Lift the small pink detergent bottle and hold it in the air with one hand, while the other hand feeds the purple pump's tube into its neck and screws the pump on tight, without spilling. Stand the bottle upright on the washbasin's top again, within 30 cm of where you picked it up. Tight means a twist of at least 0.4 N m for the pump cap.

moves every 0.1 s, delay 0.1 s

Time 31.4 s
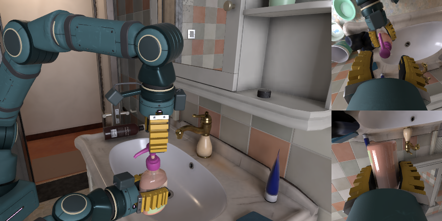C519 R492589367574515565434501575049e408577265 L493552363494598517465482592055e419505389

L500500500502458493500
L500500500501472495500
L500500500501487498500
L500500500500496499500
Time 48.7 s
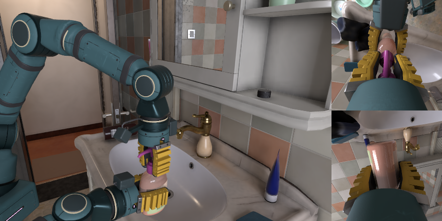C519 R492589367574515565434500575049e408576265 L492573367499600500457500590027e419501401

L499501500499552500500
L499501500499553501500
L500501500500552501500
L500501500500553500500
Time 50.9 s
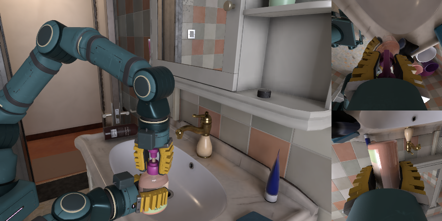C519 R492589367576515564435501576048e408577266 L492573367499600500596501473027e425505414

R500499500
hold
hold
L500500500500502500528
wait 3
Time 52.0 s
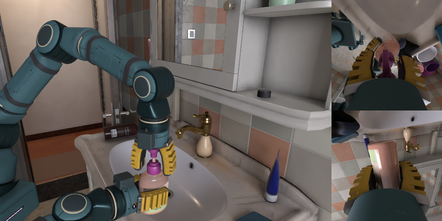C519 R492589367574515565434501575048e408577266 L492573367499600500596501471052e425505414

L500495500
L500486500
L500473501
L500463503499500500500
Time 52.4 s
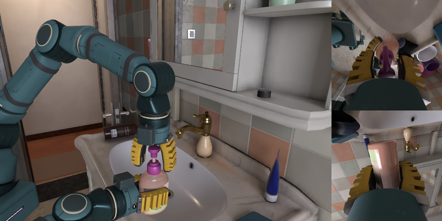C519 R492589367574515565434501575048e408577266 L492568368498600500596501471052e424504414

L500464509494498501500
L500474517486496502500
L500489525480495503500
L499498528476494503500
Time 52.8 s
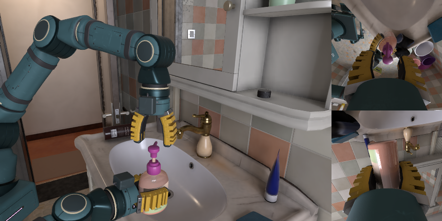C519 R492589367574515565434501575048e408577266 L492557372497599486597499474052e421502419

L499505527473494503500
L499511524472494503500
L499516519473494504500
L499518516474494504500
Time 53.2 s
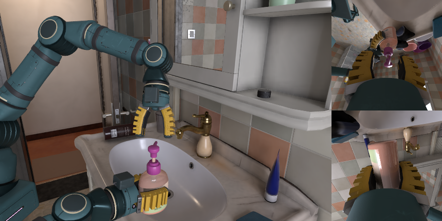C519 R492589367574515565434501575048e408576265 L491560384496584446599495485052e416502438

L499520511473493504500
L499522504473493503500
L500522497474494503497
L501519492477495503500
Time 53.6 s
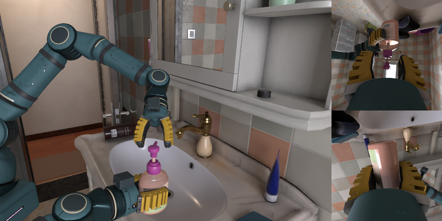C519 R492589367574515565434501575048e408576265 L491568386499562421600496495052e416506446

L501514485480495502496
L500506477486496501500e510511503
L500500470491498501497
L500498468492498501500
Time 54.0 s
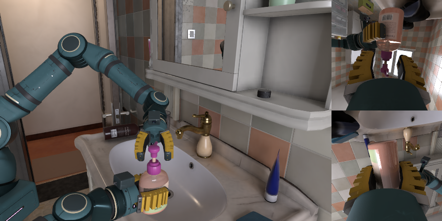C519 R492588367574515565434501575048e408576266 L492572377503539408600499502048e422513451

L501499471493498501500
L501499479495499501500
L500498486497500500460
L500499495499500500460
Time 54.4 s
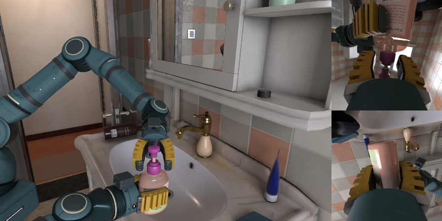C519 R492589367574515565434501575048e408577266 L492572368503532405600500504043e425516450

L499500500500499500466
L499500500
hold
hold
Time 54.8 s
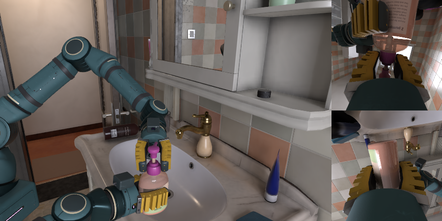C519 R492589367575515565435500576048e408577265 L492572367505531405600499505030e425516450

hold
R500499501500499500527
hold
hold
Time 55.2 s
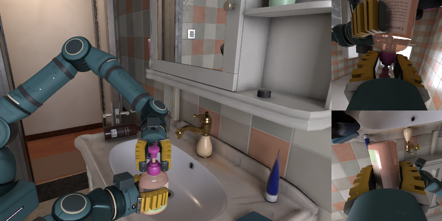C519 R492589367575515565434500575048e408577265 L492572367505531405600500505030e425516450

hold
hold
hold
hold
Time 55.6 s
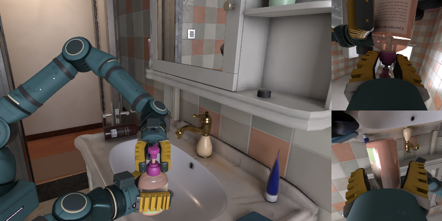C519 R492588367574515565434500575077e408576266 L492572367504531405600500504030e425516450

hold
R496501497
R490501492
R481502483e482505482
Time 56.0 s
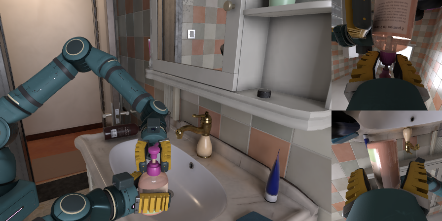C519 R491589366574515565434500575077e408576265 L492572367504531405600500504030e425516450

R471502474e471506473 L500499501
R464503469 L499500507501498501500
R462503467 L498500519503495501500
R468503473 L496501533505492502500
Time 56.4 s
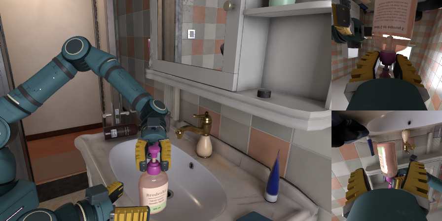C519 R476590353574515565434500575077e393578252 L492572371507533406600501508030e423514451

R478502482 L496502545508488503500
R488501490 L495503552509486503500
L495503554508485503500
L495503554507484503500
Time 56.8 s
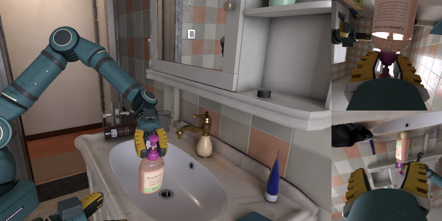C519 R470590348574515565434500575077e386578247 L490573388521543412597503524030e414508454

L495504555507484502500
L495503554506484501500
L495503556505483501500
L495502556503482500500
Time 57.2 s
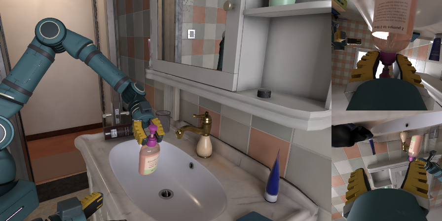C519 R470590348574515565434500575077e385578247 L487575414542552425587502550030e399500456

L495503555502482499500
L495503555502482498500
L495503555501483498500
L495503555500483497500
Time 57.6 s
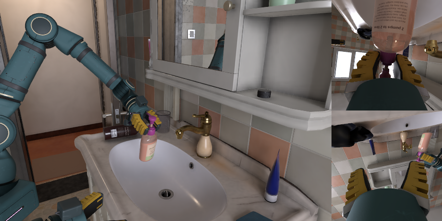C519 R470590348574515565434500575077e385578247 L485576435559552438573499568030e392497456

L494503556499482496500
L494503555498483496500
L495502556498483495500
L500503553497483494500
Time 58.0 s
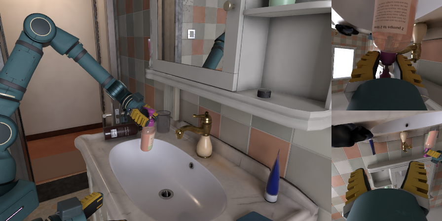C519 R470590348574515565434500575077e385578247 L483577458575547454554497584030e388497458

L506504549496484493500
L518506543496485493500
L532507537496487493500
L541508530496490494500
